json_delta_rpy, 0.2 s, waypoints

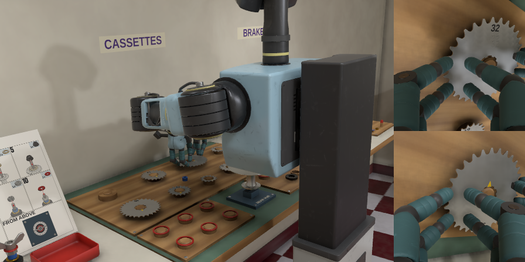R 583 -264 37, -13 36 -92, -32 87 38, 11, tips 19 -15 132, 19 13 131, -19 12 131, -19 -15 132. L 549 -163 36, 13 -35 -93, 32 -87 38, 12, tips 19 13 131, 19 -15 132, -19 -15 131, -19 13 131. Base. Camera -440 827 530, 66 -71 -27, -74 -67 -4

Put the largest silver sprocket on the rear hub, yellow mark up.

{"right": {"position": {"x": -0.3, "y": 2.1, "z": 11.1}, "rotation": {"roll": 0.4, "pitch": 0.5, "yaw": 0.1}, "grip": 0.00, "thumb": {"thumb_x": 0.0, "thumb_y": 4.0, "thumb_z": -2.0}, "index": {"index_x": 0.0, "index_y": 0.7, "index_z": 0.0}, "middle": {"middle_x": 0.0, "middle_y": 0.3, "middle_z": 0.1}, "ring": {"ring_x": 0.0, "ring_y": 5.4, "ring_z": -1.2}}, "left": {"position": {"x": 1.1, "y": -3.0, "z": 11.9}, "rotation": {"roll": -0.4, "pitch": -0.2, "yaw": 0.0}, "grip": 0.00, "thumb": {"thumb_x": 0.0, "thumb_y": 0.2, "thumb_z": 0.1}, "index": {"index_x": 0.0, "index_y": 4.0, "index_z": -1.0}, "middle": {"middle_x": 0.0, "middle_y": 5.6, "middle_z": -1.2}, "ring": {"ring_x": 0.0, "ring_y": -0.2, "ring_z": 0.1}}, "base": {"forward": -0.1, "left": -0.6, "turn_left": 0.0}}
